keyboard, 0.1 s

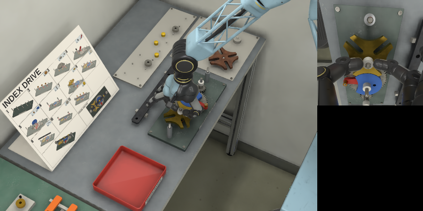R 75 1319 1047, -3 100 2, -87 -3 49, 18, tips 0 -25 157, 30 106 170, 0 16 160, -30 106 170. Base. Camera 1371, 0 78 63, 100 0 0

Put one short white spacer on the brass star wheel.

> f2 x15
